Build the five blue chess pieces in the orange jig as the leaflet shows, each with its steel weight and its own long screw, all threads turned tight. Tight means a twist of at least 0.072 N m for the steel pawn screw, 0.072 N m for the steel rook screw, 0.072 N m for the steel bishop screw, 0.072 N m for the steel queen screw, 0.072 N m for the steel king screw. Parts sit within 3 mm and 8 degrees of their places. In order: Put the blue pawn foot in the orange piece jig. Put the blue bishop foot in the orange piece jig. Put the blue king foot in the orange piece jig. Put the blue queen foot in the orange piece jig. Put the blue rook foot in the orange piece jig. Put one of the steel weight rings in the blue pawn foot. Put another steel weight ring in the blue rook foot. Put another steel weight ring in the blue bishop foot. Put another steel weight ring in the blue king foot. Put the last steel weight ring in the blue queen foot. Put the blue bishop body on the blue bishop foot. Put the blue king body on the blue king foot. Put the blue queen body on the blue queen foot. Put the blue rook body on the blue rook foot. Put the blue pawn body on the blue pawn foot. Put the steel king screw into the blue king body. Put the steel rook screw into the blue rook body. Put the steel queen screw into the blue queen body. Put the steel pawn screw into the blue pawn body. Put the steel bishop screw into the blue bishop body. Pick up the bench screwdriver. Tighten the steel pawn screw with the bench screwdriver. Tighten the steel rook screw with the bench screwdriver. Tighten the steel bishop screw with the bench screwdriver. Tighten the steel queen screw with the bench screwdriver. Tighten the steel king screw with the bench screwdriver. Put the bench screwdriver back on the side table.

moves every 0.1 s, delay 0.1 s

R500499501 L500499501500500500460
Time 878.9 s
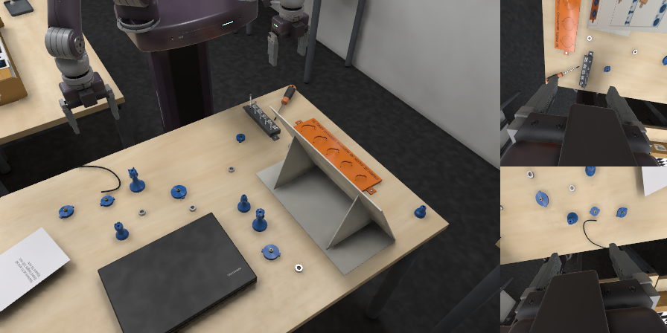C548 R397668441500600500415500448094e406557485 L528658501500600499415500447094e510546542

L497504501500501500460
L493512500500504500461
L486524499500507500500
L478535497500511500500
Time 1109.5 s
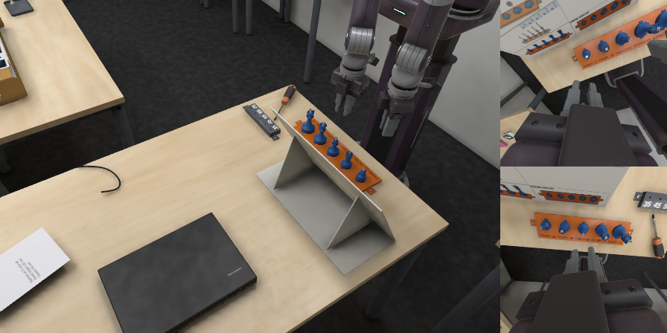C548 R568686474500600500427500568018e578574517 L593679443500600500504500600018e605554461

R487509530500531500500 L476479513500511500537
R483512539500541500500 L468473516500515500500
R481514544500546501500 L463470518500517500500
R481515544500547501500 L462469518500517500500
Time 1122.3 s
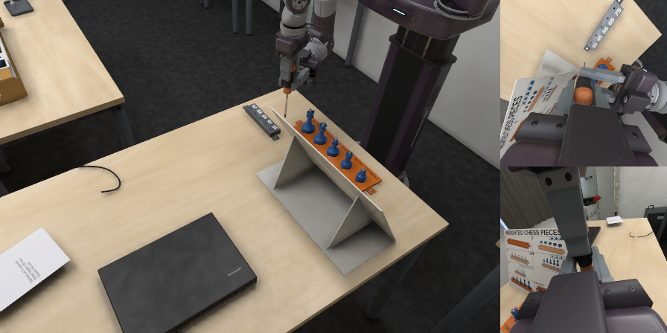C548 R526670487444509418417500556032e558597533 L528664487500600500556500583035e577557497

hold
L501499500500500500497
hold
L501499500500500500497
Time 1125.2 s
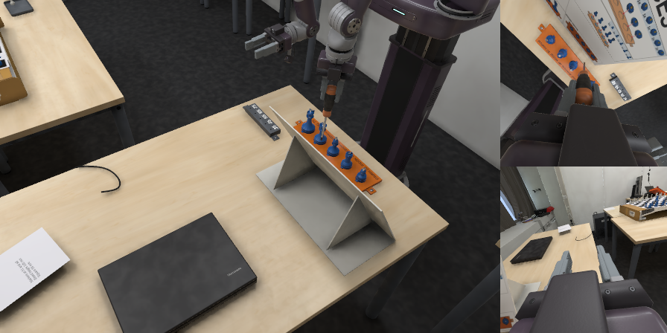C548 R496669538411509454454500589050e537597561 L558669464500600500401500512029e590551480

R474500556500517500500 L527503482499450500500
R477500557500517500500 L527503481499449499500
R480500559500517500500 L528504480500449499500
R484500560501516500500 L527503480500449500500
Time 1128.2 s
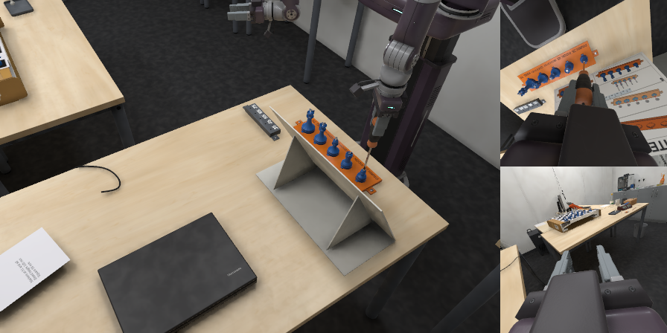C548 R480670601401509511511500599050e530597595 L587679444500600500472500404029e602555463

L503502500500562500500
L503502500501562500500
L502502500501563500500
L502502500500563500500
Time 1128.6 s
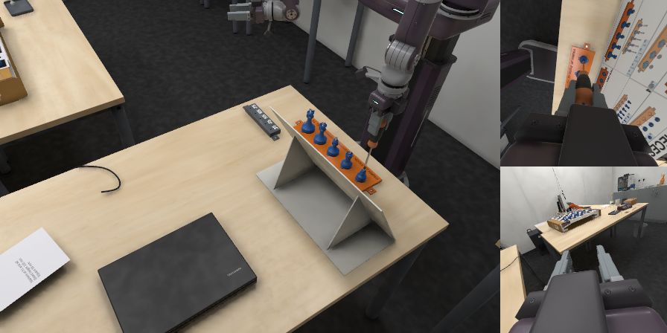C548 R480670601401509511511500599050e530597595 L587679444499600500407499462029e603555462

L502502500500563500500
L502502500500563500500
L502502500500563500500
L502502501500563500500
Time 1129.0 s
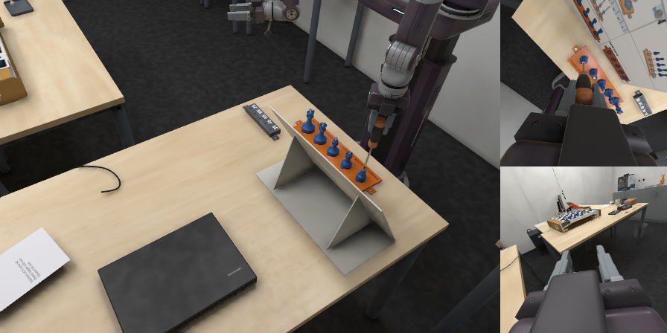C548 R480670601401509511511500599050e530597595 L587679444499600500413499549029e603555462

L502502501500562499500
L502502500500562499500
L502502500500562500500
L502502500500562500500
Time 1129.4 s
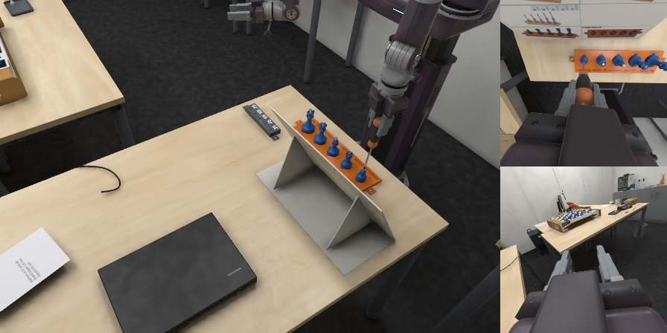C548 R480670601401509511511500599050e530597595 L587679444500600500483500599029e603555462

L502502500500563500500
L502502500500563500500
L502502500500563500500
L502502501500562500500
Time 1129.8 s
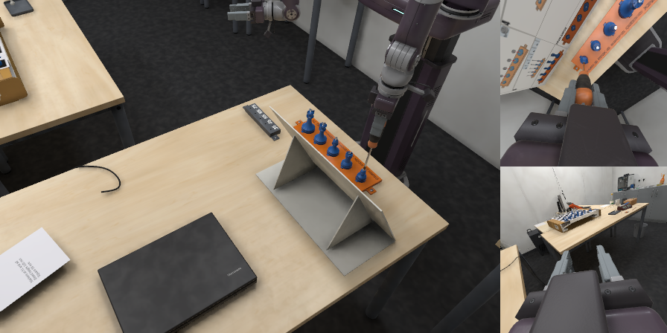C548 R480670601401509511511500599050e530597595 L587679444500600500567500574029e603556462

L502502501500563500500
L502501500500558500500
L502497500
L502493500500500500500
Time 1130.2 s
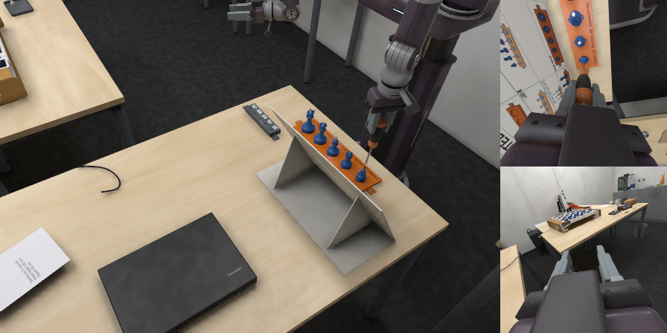C548 R480670601401509511511500599050e530597595 L587679444500600500600500501029e603555463

L502493500500470500500
L501496501500450500500
L501498501500441499500
L501499500499440499500
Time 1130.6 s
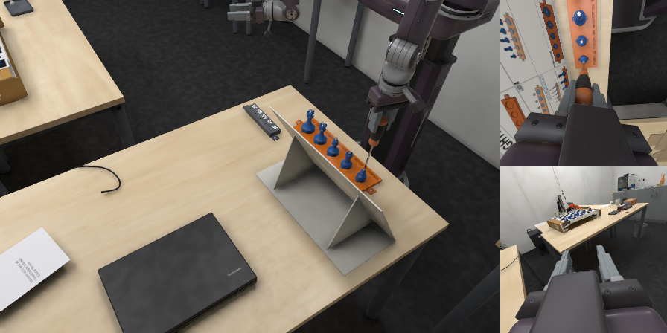C548 R480670601401509511511500599050e530597595 L587677445500600501588500547029e603554463

L501499500499440500500
L501499500500440500500
L501499500500440500500
L501500500500439500500
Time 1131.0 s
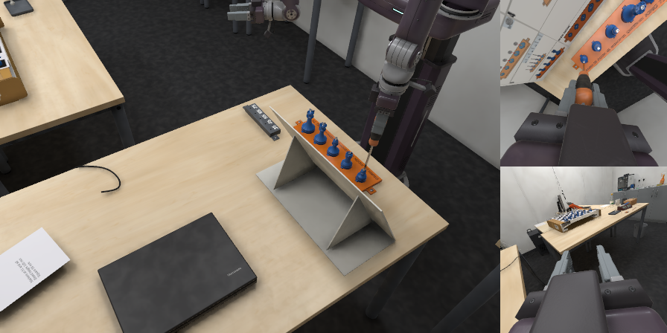C548 R480670601401509511511500599050e530597595 L587677444500600500521500598029e603554463

L501500501500439500500
L501499500500439500500
L501499500500439500500
L501499500500439500500
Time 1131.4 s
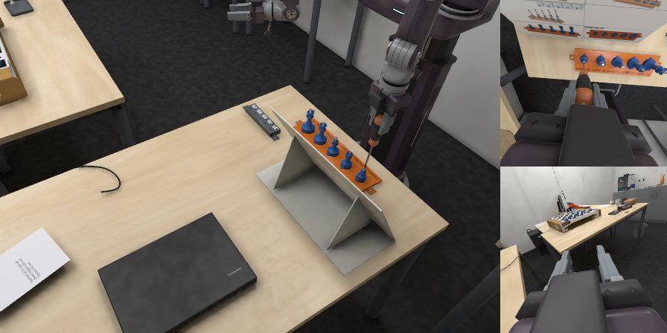C548 R480670601401509511511500599050e530597595 L587677444500600500437500578029e603554463

L501499501500440500500
L501499501500440500500
L501499500499439500500
L501499500499440500500
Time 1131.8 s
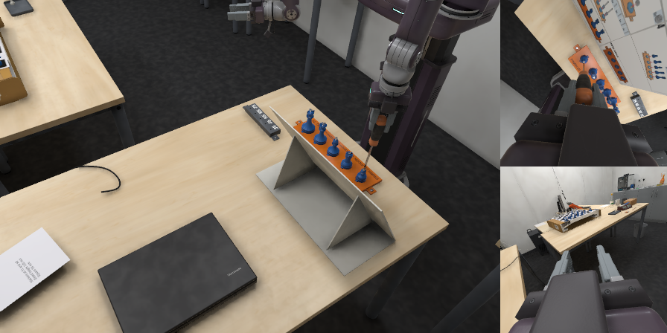C548 R480670601401509511511500599050e530597595 L587677444500600500400500502029e603554463

L501499500500439500500
L501499500500440500500
L501499500500440500500
L501499501500440500500
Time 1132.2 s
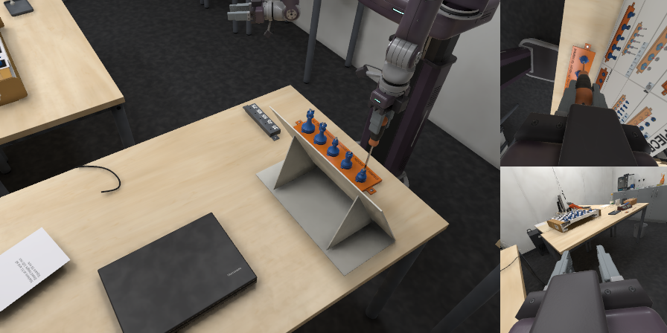C548 R480670601401509511511500599050e530597595 L587677444500600500435500424029e603554463

L501499501500439500500
L501499500499443500500
L501499500499464500500
L501499501500486500500
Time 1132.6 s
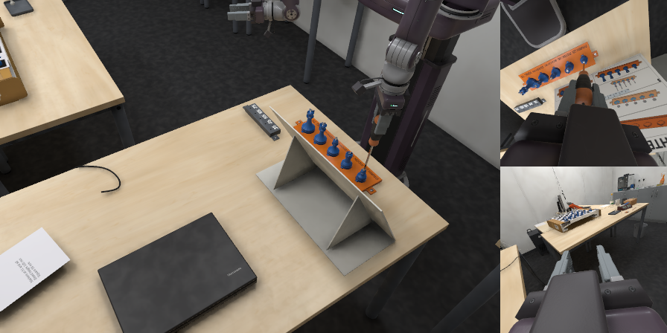C548 R480670601401509511511500599050e530597595 L587677444500600500511500401029e603554463

hold
hold
L500500500
L500501500
